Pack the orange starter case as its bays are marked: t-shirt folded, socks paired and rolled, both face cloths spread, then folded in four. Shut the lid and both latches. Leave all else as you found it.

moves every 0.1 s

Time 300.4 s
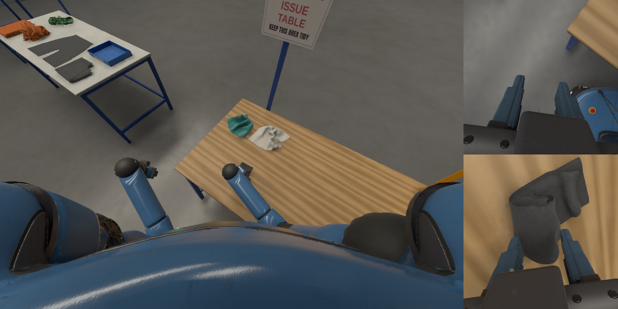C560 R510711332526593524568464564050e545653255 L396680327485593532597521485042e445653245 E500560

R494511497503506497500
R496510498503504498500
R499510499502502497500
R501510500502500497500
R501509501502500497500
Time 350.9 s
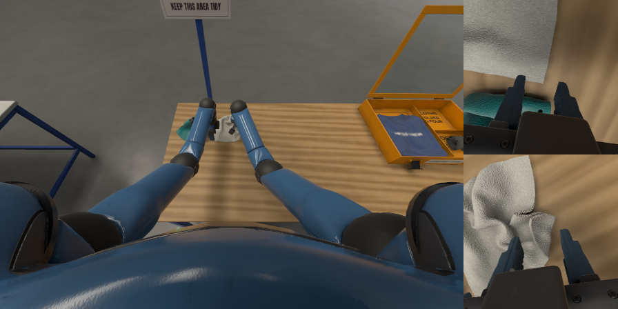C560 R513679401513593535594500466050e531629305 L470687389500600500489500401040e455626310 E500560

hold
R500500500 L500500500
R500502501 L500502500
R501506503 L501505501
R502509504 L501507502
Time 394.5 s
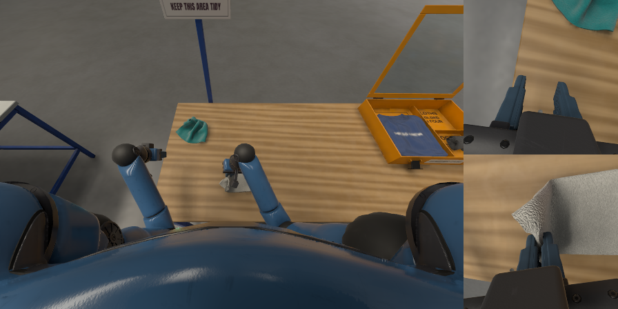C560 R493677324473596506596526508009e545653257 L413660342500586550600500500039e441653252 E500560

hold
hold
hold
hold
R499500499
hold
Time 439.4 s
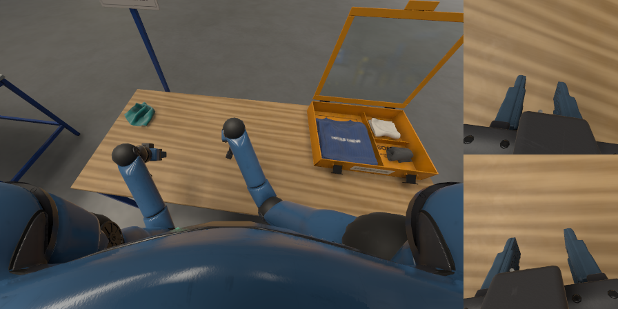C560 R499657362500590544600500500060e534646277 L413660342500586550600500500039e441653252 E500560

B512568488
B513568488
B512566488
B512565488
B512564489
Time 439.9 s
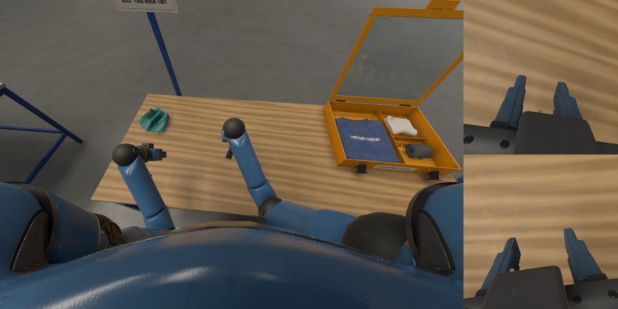C560 R499657362500590544600500500060e534646277 L413660342500586550600499500039e442653252 E500560

B512563489
B511561490
B510559490
B510557490
B510554490
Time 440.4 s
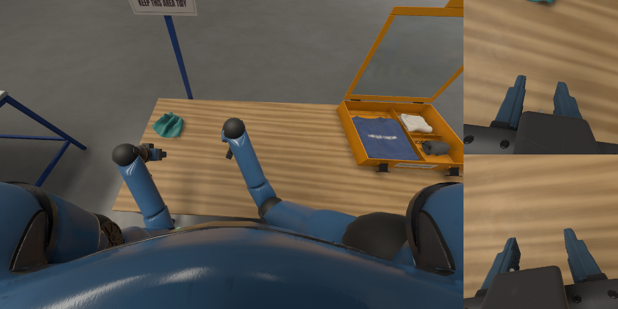C560 R499657362500590544600500500060e531646277 L413660342500586550600499500039e439653253 E500560

B509551491
B508549492
R501500500 B508546492
B508543492
B507540493
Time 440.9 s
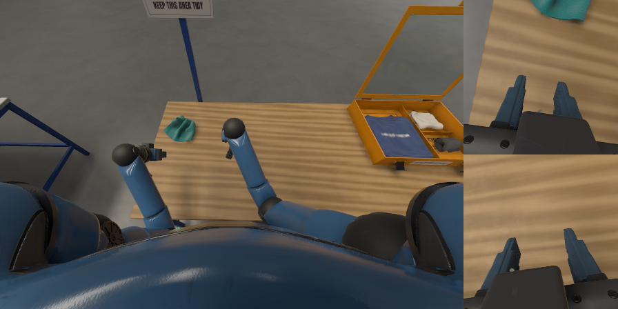C560 R499657362500590544600500500060e534646277 L413660342500586550600499500039e442653252 E500560

B507537494
B506534494
B505530494
B505527495
B504523496
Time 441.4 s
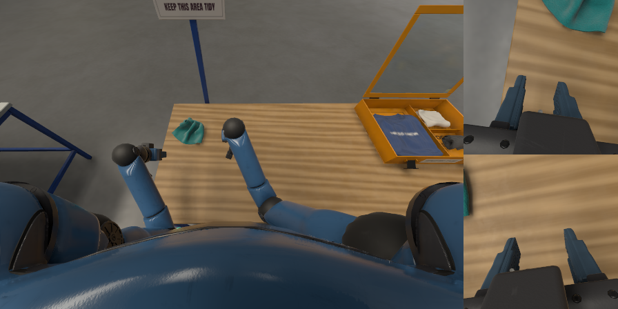C560 R499657362500590544600500500060e534646277 L413660342500586550600499500039e442653252 E500560

B503519497
B503515497
B502512498
B501508499
hold
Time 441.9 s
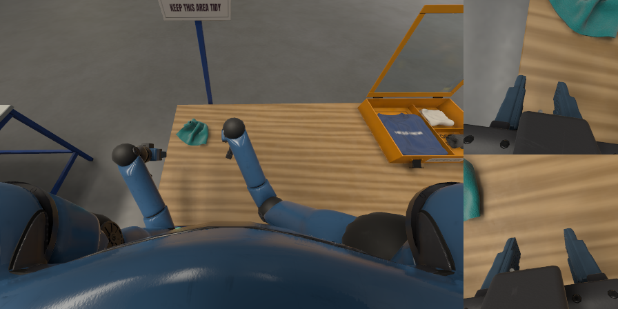C560 R499658362500590544600500500060e534646277 L413660342500586550600499500039e441653252 E500560

hold
hold
hold
hold
hold
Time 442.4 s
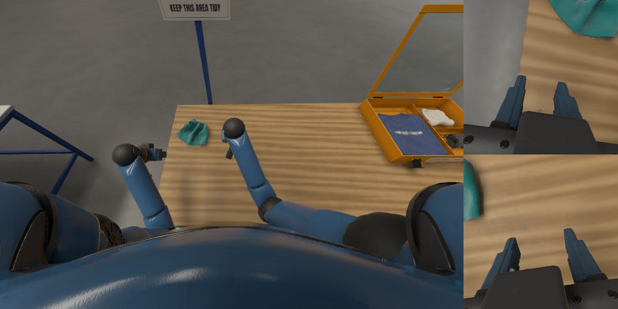C560 R499657362500590544600500500060e533646277 L413660342500586550600500500039e441653252 E500560

R494502501 L498501506497504503500
R490504502 L498502511494509506500
R489505503 L497503514494510508500
R490505503500499500497 L497503514494511508500
R490505502 L498503513494511508500
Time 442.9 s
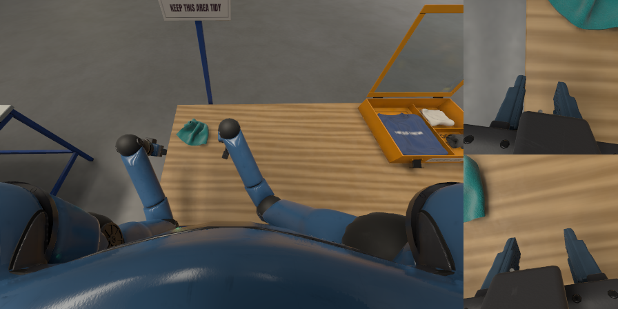C560 R495660363500590544600500501060e532646278 L412661348498590543598510485039e438652260 E500560

R489505502 L498503512495511508500
R489504502 L498503512496512507500
R490504502 L499503512496512507500
R490505503 L499503513496512507500
R490505503501499500497 L499504513497513507500
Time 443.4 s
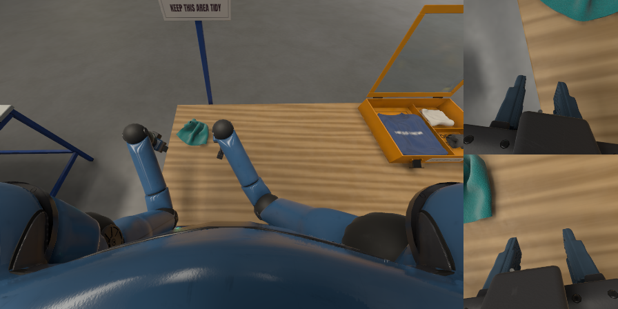C560 R489662364499590544600500501057e530645279 L411663355494593536590521462039e436650269 E500560

R490505502 L499504512497513507500
R490505502 L499503512498513507500
R490505503 L499503512498513507500
R490505503 L499504512498514506500
R490504503 L499504512498514506500
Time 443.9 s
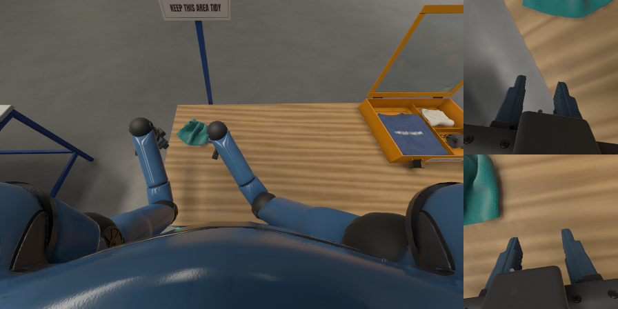C560 R483665366499589545600500502054e527643280 L410666362490594533574529439039e435649275 E500560

R491505503500500500497 L500505512498514506500
R491505503 L500504512499514505500
R491505502 L499504511499514505500
R491504502 L499504511499514505500
R491504503 L500505512498514505500
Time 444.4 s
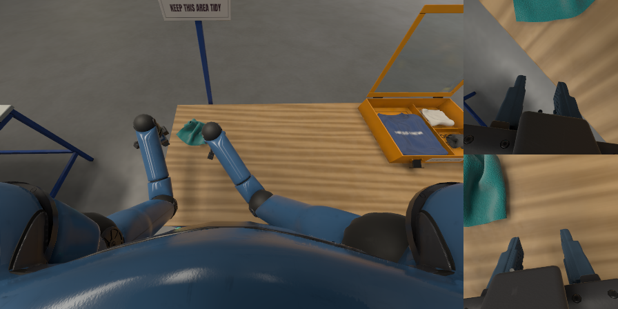C560 R478668367499589545600500502051e525642281 L410668368490594533552533421039e435647279 E500560

R491505503501500500500 L500505512498514504500
R492506503 L500505511499515504500
R492505503 L500504511499515504500
R491504503 L501504511499515504500
R492505503 L501505511498515504500
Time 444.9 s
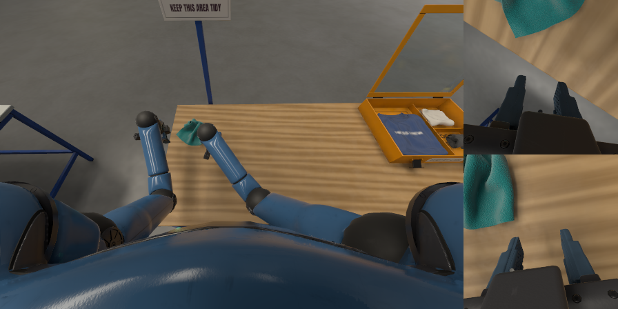C560 R473671369499589546600500502051e522640283 L410671375492594533525534409039e434645283 E500560

R492506503500500500497 L501505511498515504500
R492505503 L502505511498514504500
R492505503 L502506510498514503500
R492505503501501500500 L503506510497515503500
R492505503 L503506510497515504500
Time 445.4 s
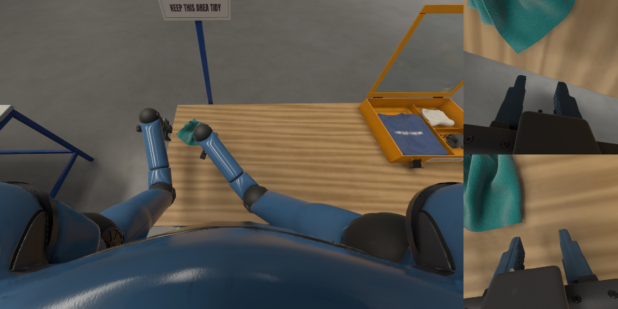C560 R469674371500589546600500501048e519639284 L411675381494595530496530405039e433642289 E500560

R493505503 L503505511497515504500
R493505503 L503506511497515504500
R493505503500501500500 L504506511497514505500
R492505503 L504507510496514505500
R492505503 L504506510496515505500
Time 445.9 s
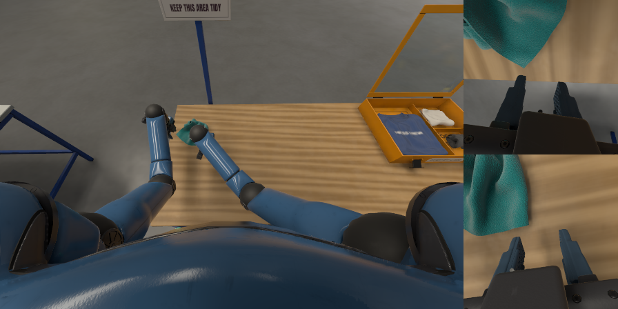C560 R465677373501589546600499500048e517636286 L413678387494597525467522408039e433638295 E500560

R493505503500501501500 L504507509496514505500
R493505503 L505507510496514505500
R494506503501501500500 L506507510496514505500
R494505504 L505506510496514506500
R494505504500501500500 L505507509496514507500
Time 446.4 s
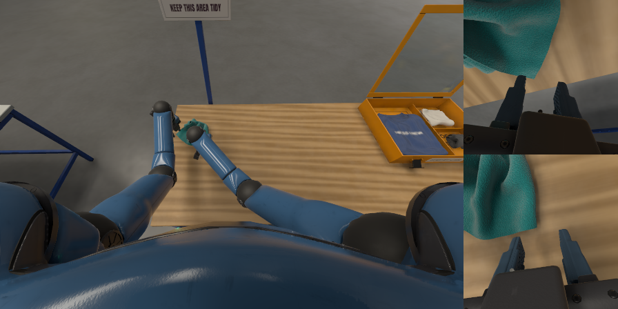C560 R461681375501588547600500498048e514634288 L415683392490598519441510420039e434634302 E500560

R494505504500501500500 L506507510496514507500
R494505503 L505506509496513506500
R496503501 L503504505497508504500
hold
R500499500
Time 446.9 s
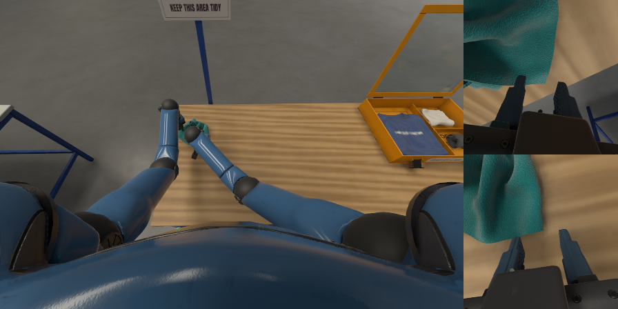C560 R458683376502588547600500497048e512632290 L417686396484597516427500431039e436630307 E500560

hold
R500499500500501500500
hold
hold
L499499499
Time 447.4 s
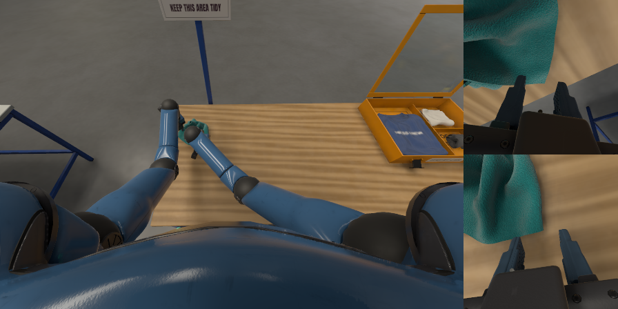C560 R458683376502588547600500496048e511631290 L417685396484597516427500431039e436630307 E500560

hold
R500500499
hold
hold
R499504503 L500504501501500499500
R498508505 L499508503502500499500
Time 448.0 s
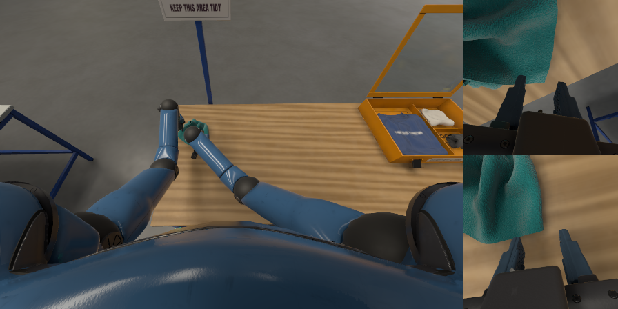C560 R458684377502588547600500496048e511631290 L417686396485597517427501431039e436630307 E500560

R497510506 L498510503502501498500
R496510506 L498509504
R497510506 L498509504502501499500
R497509506 L498509503502501498500
R497509506 L498509502
